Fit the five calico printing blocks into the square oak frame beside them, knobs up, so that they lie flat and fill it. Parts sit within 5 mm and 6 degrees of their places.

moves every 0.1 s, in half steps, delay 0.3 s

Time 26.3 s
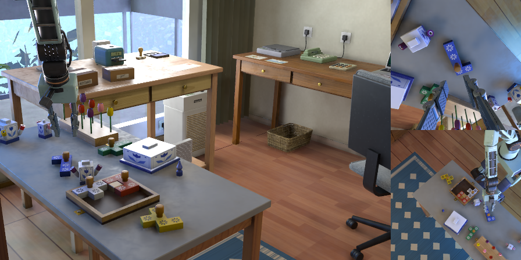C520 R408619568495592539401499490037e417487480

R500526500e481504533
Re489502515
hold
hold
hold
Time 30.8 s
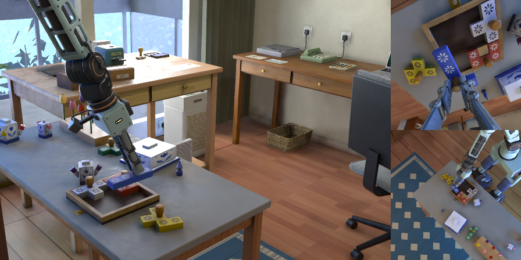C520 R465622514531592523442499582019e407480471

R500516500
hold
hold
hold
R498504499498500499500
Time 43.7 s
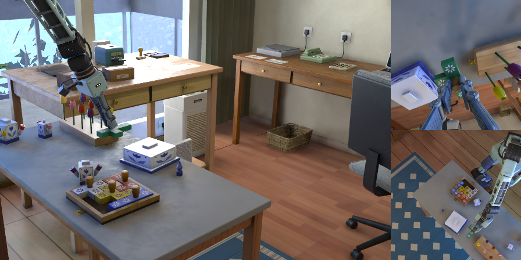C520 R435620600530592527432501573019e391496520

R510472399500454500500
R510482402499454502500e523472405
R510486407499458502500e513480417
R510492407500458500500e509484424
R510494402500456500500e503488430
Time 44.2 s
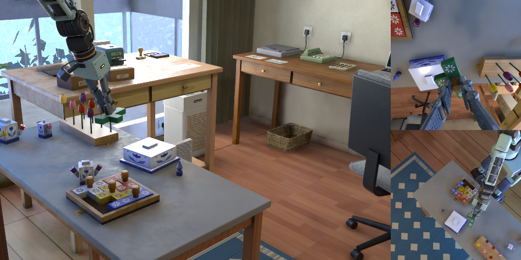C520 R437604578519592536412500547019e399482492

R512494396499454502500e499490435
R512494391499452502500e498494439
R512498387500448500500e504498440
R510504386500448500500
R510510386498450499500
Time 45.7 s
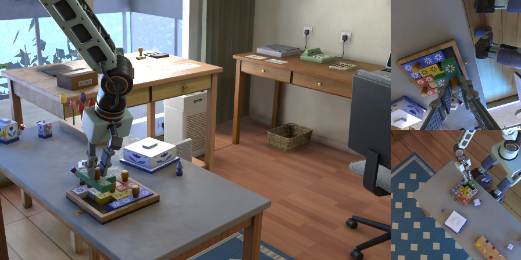C520 R444622504474591532422499438019e420489447

R500504500
hold
hold
R500504500502500501500
R500510500
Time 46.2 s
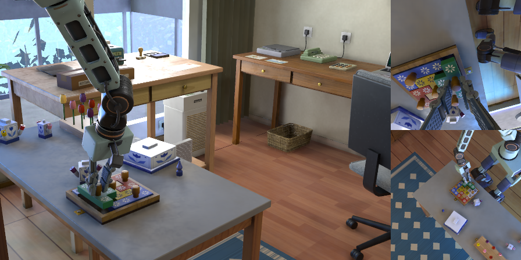C520 R444630504474591531422499437019e427493448

R502510501
R502510501
R500514500
R500520500
R500518500
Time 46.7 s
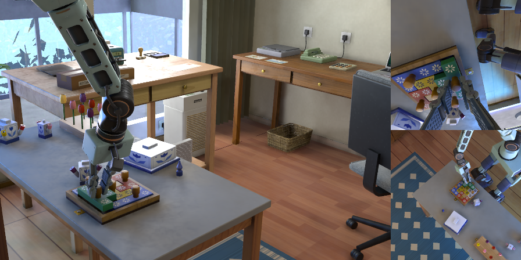C520 R444632504473591532422499437019e428495447

R500514500
hold
hold
hold
R500500500500500500518
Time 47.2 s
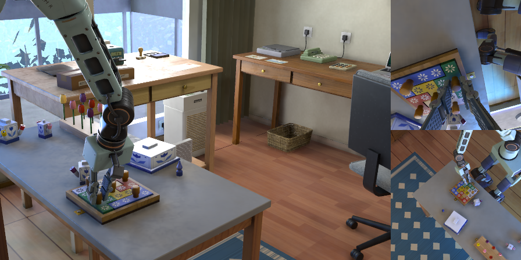C520 R444636504473591532422499437019e431498447

hold
hold
hold
hold
hold
R500492500
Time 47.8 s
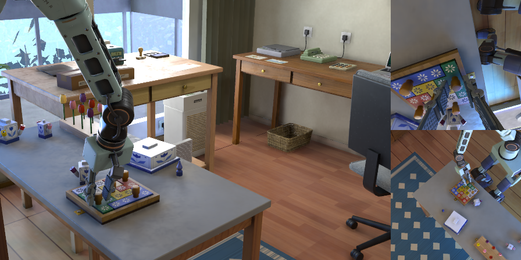C520 R444636504474591532422499437038e431498447

R500474500
R502446497
R507412492
R515406481
R526420467
R529448461
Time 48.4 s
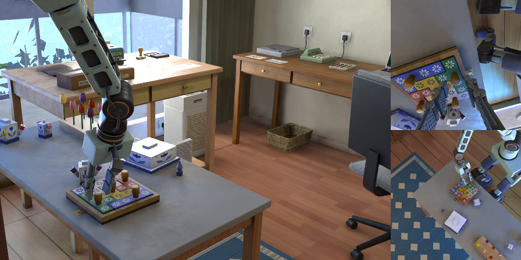C520 R444632504474591532422499438037e427494447

R525476468
R516494479
hold
hold
hold
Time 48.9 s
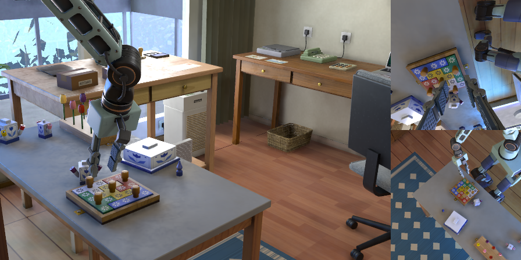C520 R450613497474591532422500438037e415486444

hold
hold
hold
hold
hold
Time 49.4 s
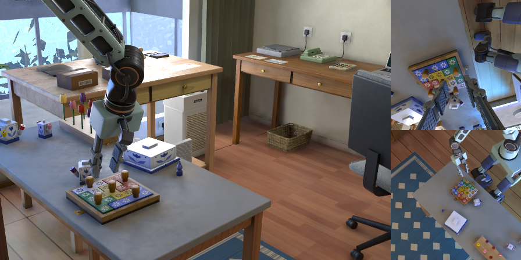C520 R451613496474591532422499437037e416486444

hold
hold
hold
hold
hold
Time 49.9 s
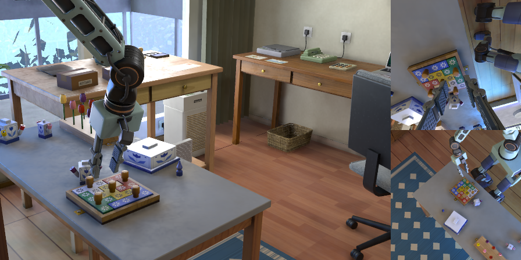C520 R451613496474591532422499437037e415486444

done
